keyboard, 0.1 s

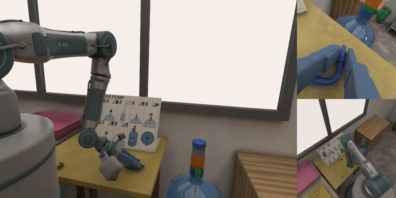R -33 445 695, 82 56 12, 20 -8 -98, 15. Base. Camera 465, 1 21 98, 100 -3 0

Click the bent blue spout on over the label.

> r3 x7
